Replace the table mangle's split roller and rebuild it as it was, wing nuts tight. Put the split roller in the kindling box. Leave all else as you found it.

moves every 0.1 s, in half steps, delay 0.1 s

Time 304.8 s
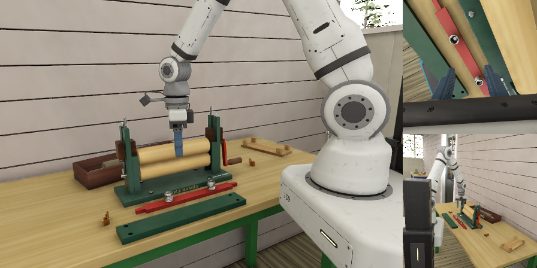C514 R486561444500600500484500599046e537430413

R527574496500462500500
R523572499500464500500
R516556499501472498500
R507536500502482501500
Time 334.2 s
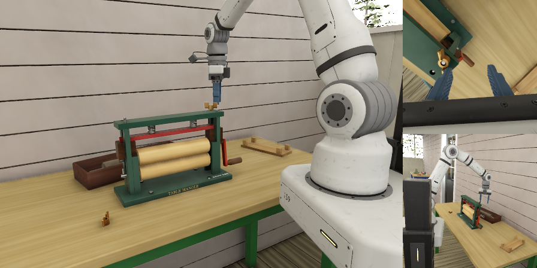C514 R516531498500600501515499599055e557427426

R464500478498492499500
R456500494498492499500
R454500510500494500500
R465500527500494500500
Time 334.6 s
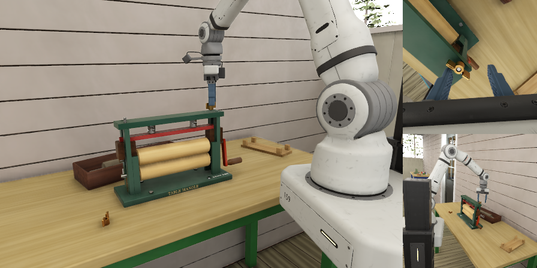C514 R509531495501600500509500600056e553429427

R483500535500492500500
R505500535501492503500
R519500532501494503500
R533500523502494501500
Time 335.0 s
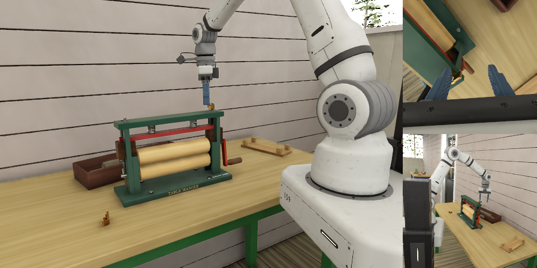C514 R507531501501600500503500600056e552431431

R540500501503492499500
R539498483503492499500
R523500470500492500500
R502502465500492500500
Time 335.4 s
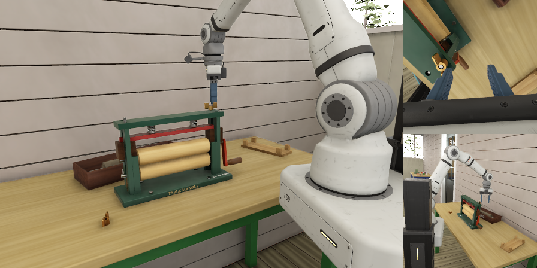C514 R513531501500600500499500600056e555429429

R485502465500492500500
R468500473498492499500
R455500488498492499500
R453500504500494500500
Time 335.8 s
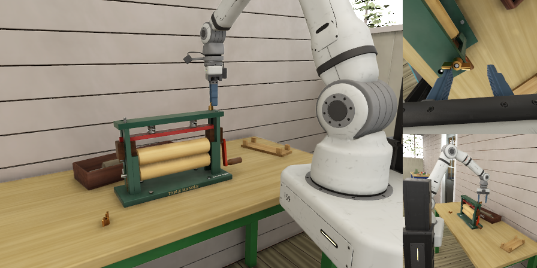C514 R511531495501600501493500600056e555428425

R462500520500494500500
R483500532500492500500
R500500536500492500500
R519500532502494501500
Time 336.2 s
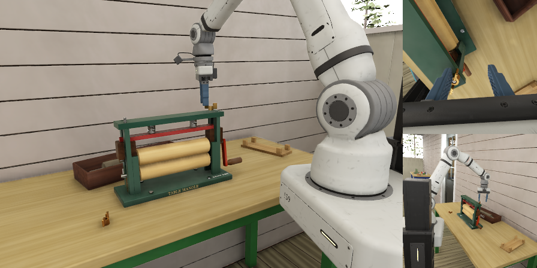C514 R504531498501600500488500599057e551431429

R535500524502494501500
R543500505502492501500
R540500488500492500500
R525500474500492500500
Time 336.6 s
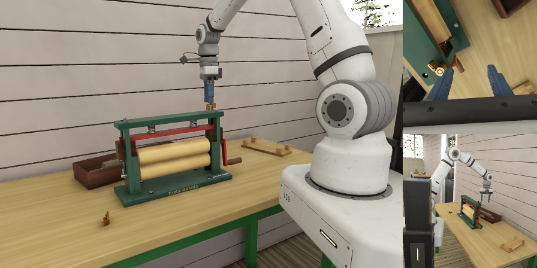C514 R510531502500600500483500599056e553431431

R507500466500492500500
R487500462500492500500
R473500465500494500500
R481500468498496499500
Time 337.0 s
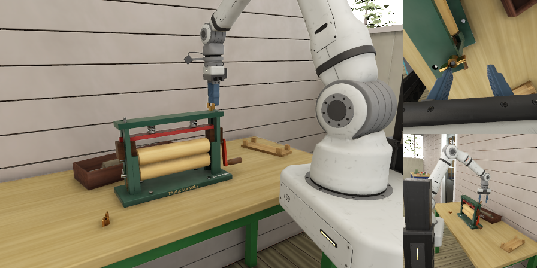C514 R511531496500600501477499597056e555428425

R494500467498502499500
R503498478500526500500
R503498492499550502500
R500500500499562502500
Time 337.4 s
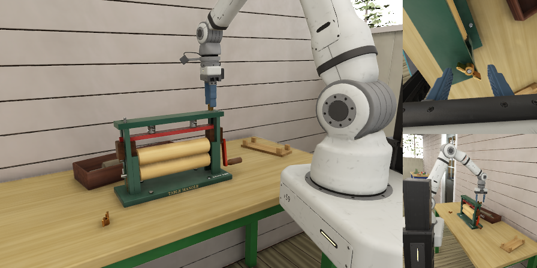C514 R510531490501600501483499599056e555427423

R500504500500562500500
R500512500500552500500
R500522500500540500500
R499518502500522500500
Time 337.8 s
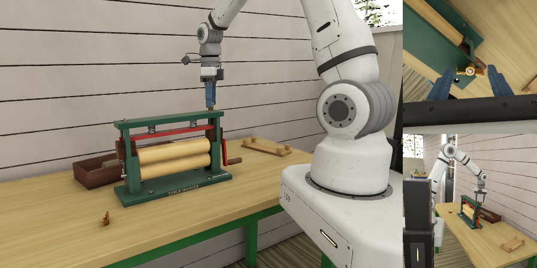C514 R510532490501600501526499597056e555427423

R500506500500508500500
hold
hold
R500500500500498500478
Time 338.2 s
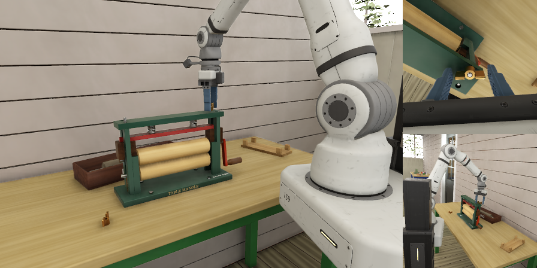C514 R510535490501600501536499593056e555427424

hold
hold
hold
hold
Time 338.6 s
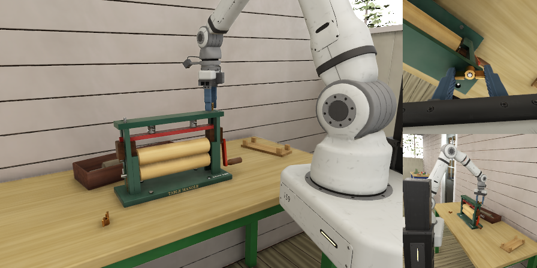C514 R510535490501600501535499594044e555427424

hold
R500500500499546502500
R500500500499590502500
R500500500499608502500
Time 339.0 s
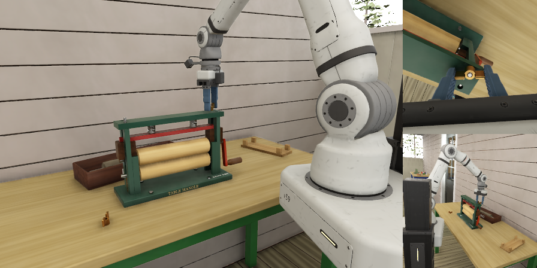C514 R510535490501600501555499584044e555427424

R500500500499608502500
R500500500499608502500
R500500500499606502500
R500500500499588502500
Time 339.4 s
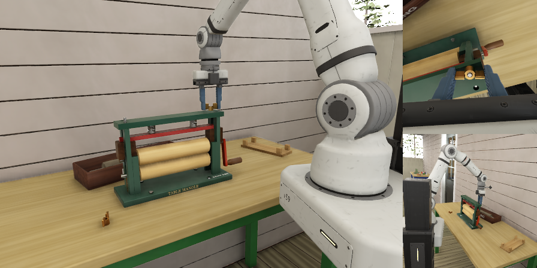C514 R510535490501600500598499519044e554428424

R500500500499564502500
R500500500499536502500
R500500500499516502500
hold
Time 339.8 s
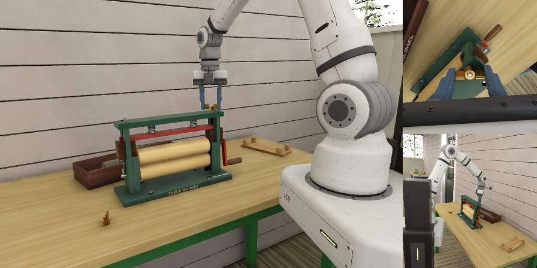C514 R510535490501600500598499482044e554428424

hold
R500500500499504502512
hold
hold
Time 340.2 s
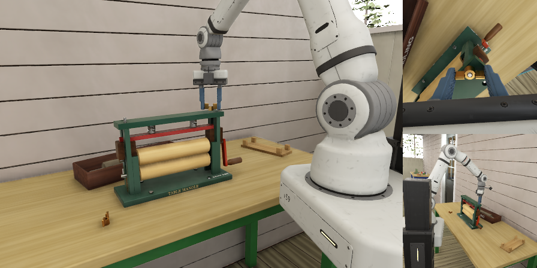C514 R510535490500600499598499480055e555428424

hold
hold
hold
R500484500
R498464499500498500500
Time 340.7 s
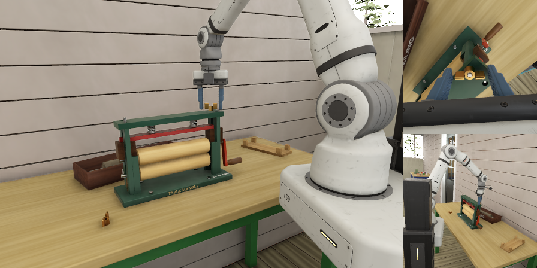C514 R510535490500600499598500479056e555428425

R496440495502488501500
R492422487500478500500
R474416470500470500500
R456424451500464500500
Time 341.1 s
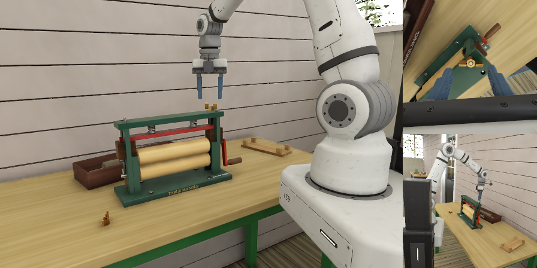C514 R509523489500600499599500488056e557425420

R442446433501462498500
R434470423500462500500
R428492417500462500500
R428506417498462499500
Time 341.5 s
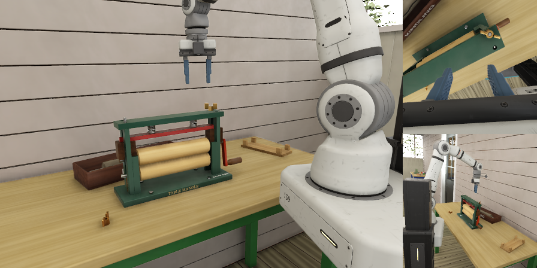C514 R495511474500600500598500518056e557423410

R428516417498462499500
R429526420499462502500
R431534421499462502500
R432538422499462502500
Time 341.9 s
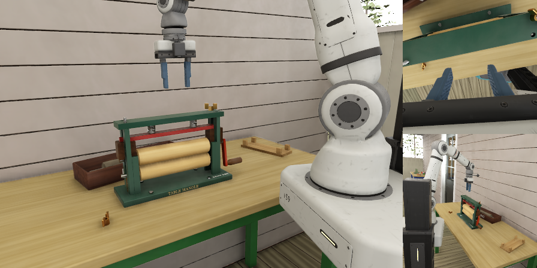C514 R482514459501600500591499542056e553423408

R433544425499462502500
R436550427499462502500
R438556428500462500500
R438560431500462500500
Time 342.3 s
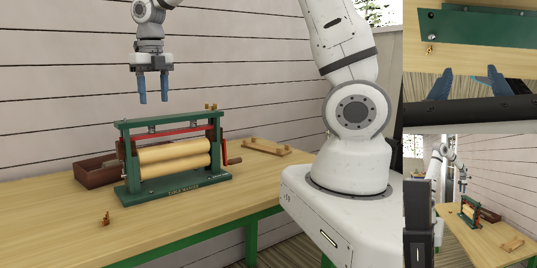C514 R467523442501600500575499566056e544426406

R442564433499462502500
R444568437499462502500
R447574439500462500500
R449580443500462500500
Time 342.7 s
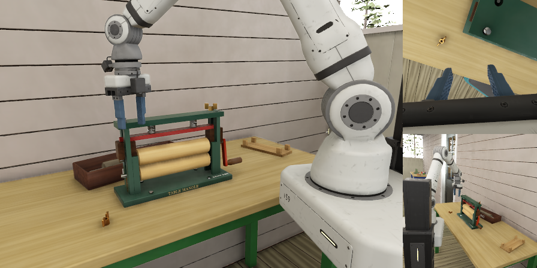C514 R455537428501600500554499584056e531431404

R453584448499462502500
R460588453499462502500
R465594459499462502500
R469598467500462500500
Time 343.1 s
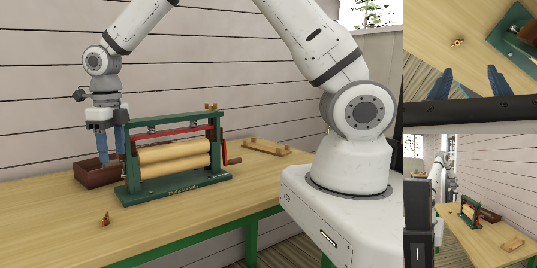C514 R445555416501600500527499596056e517440402

R480598476500464500500
R486592485499466502500
R493568493501474503500
R497542498502484501500
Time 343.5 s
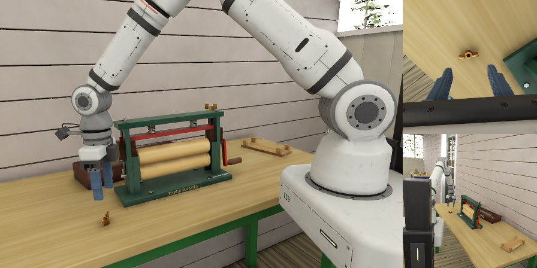C514 R439578411501600500498500600056e503453401

R499518497
R500506500
hold
hold
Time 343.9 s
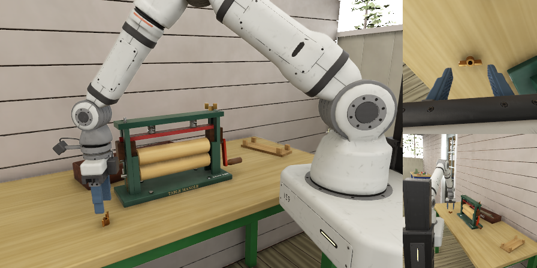C514 R439582410501600501493499600056e502455401

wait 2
R500510500497504501500
R501522498497510501500
R500540500499510502500
R500550500
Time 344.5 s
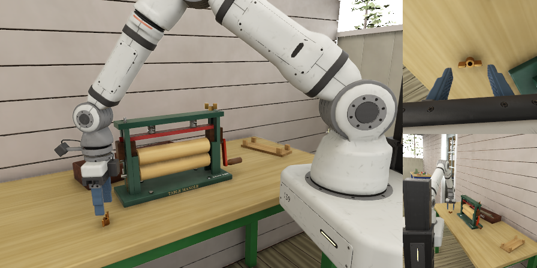C514 R439585410500600500498500600056e500457402

R500546500500502500500
R500532500
R500516500
hold
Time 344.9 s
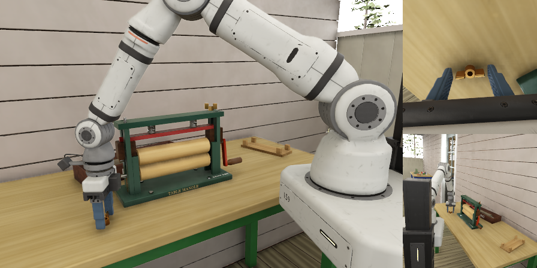C514 R439594410500600500499500600056e496462402

hold
R501498498500500500478
hold
hold
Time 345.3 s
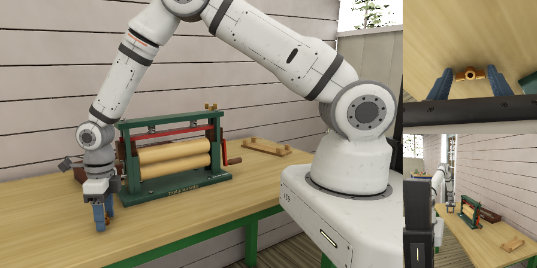C514 R439594410500600500499500600056e496462402

hold
hold
hold
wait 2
R502484501500498500500
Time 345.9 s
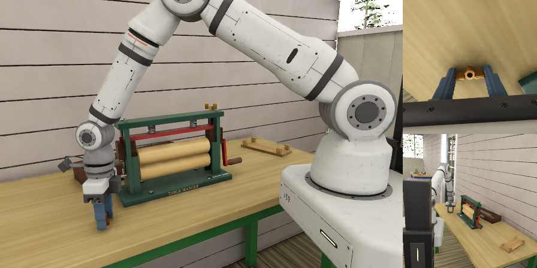C514 R439594410500600500499500600044e497462402

R502466501500496500500
R501438503500490500500
R501414506500482500500
R502398508500476500500
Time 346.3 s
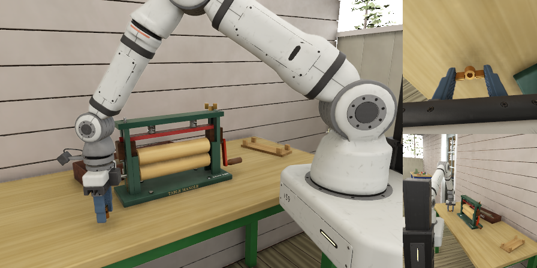C514 R439587411500600500496500600044e500457402

R504392512500474500500
R505390518500474500500
R507392525501474498500
R510394531501474498500
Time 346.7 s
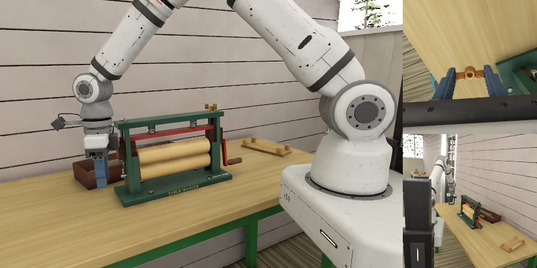C514 R440565413500600500477500597044e511445401

R510396536500474500500
R511398544500474500500
R513402552500474500500
R514410561500474500500
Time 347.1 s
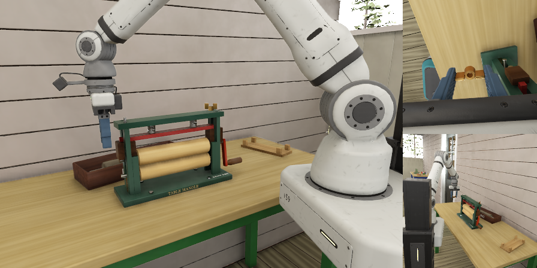C514 R442542421500600500459500591044e521437403

R517418567501476498500
R520432574501476498500
R517452575500478500500
R514492558500482500500
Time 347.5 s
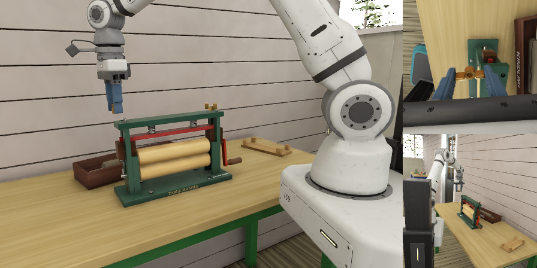C514 R446525435500600500443500582044e528433407

R507526536502488501500
R501540516
R502536504
R502520501500500500500
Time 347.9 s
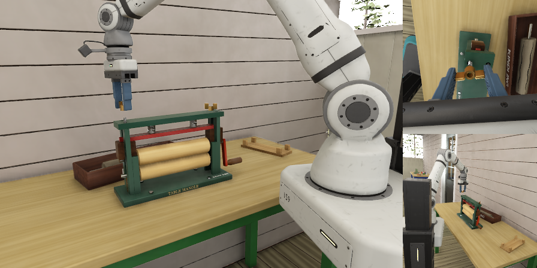C514 R447527444500600500435500576044e528434410

hold
hold
hold
R501506498
R501512498
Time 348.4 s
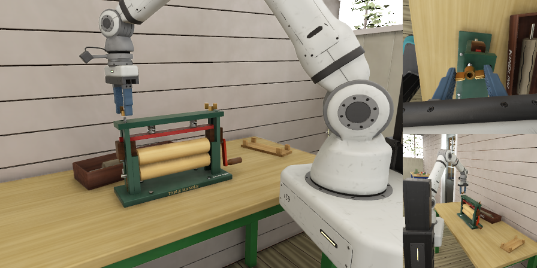C514 R448530444500600500435500576044e527435411

R500516500
R500514500
R500514500
R500512500
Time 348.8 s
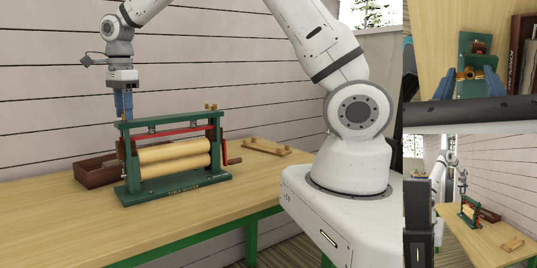C514 R448533444500600500435500576044e526436411

R500508500
hold
hold
R500504500500546500500
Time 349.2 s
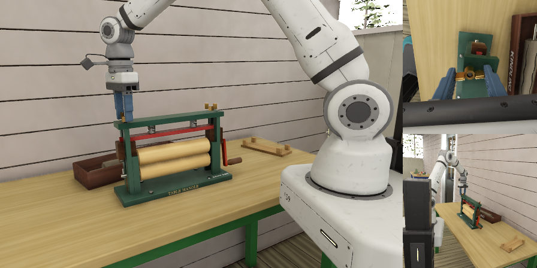C514 R448534444500600500435501576044e526436412

R500504500500590500500
R500504500500608500500
R501504498500610500500
R501504498498612499500
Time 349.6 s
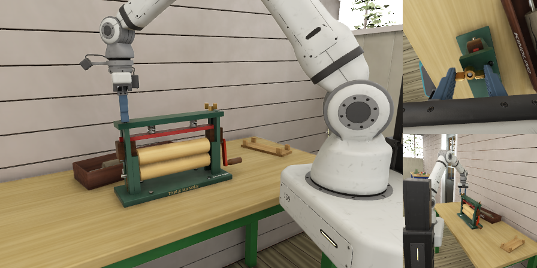C514 R448534444500600500481500598044e526436411

R501504498498612499500
R501504498498612499500
R501504498498604499500
R501504498498566499500
